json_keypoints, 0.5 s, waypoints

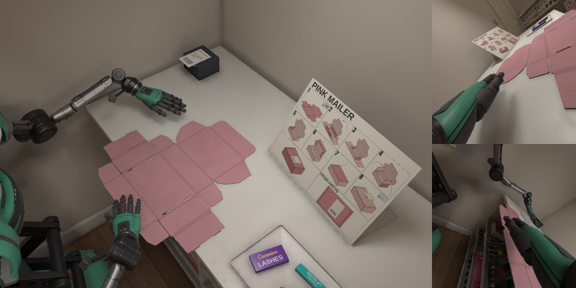R 372 -96 807, 14 27 -95, 10 96 28, 29, tips 56 104 75, 27 143 97, 5 153 102, -18 145 97, -40 121 87. L 622 341 797, 25 -24 -94, -68 65 -34, 30, tips 55 -104 74, 27 -144 96, 5 -153 102, -18 -145 97, -40 -122 86. Base. Camera 407 -716 1820, 25 61 -75, 91 -41 -2
{"right": {"points": [355.4, -127.3, 921.3, 369.6, -119.1, 799.9, 374.5, -72.0, 813.7], "thumb": [55.8, 103.8, 74.6], "index": [26.9, 143.3, 96.7], "middle": [4.8, 153.0, 101.9], "ring": [-18.0, 145.2, 97.4], "little": [-40.0, 121.4, 87.2]}, "left": {"points": [592.4, 369.3, 910.1, 605.5, 357.1, 788.8, 639.4, 324.8, 806.0], "thumb": [55.0, -103.7, 74.4], "index": [27.1, -143.9, 96.3], "middle": [4.8, -153.4, 102.2], "ring": [-17.5, -144.8, 97.4], "little": [-39.6, -122.2, 86.4]}, "base": [0.0, 0.0, 0.000]}

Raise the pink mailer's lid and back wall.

{"right": {"points": [357.6, -133.1, 866.0, 371.6, -124.7, 744.6, 376.1, -77.6, 758.4], "thumb": [55.7, 103.4, 74.6], "index": [26.8, 143.4, 97.0], "middle": [4.5, 153.1, 102.8], "ring": [-17.6, 144.8, 97.8], "little": [-39.8, 122.9, 85.0]}, "left": {"points": [593.8, 368.8, 882.0, 608.9, 354.2, 761.2, 642.7, 322.5, 779.6], "thumb": [55.1, -103.7, 74.4], "index": [27.0, -143.8, 96.4], "middle": [4.4, -152.7, 102.8], "ring": [-17.7, -144.5, 97.6], "little": [-39.7, -123.6, 83.9]}, "base": [-0.1, 0.0, 0.000]}
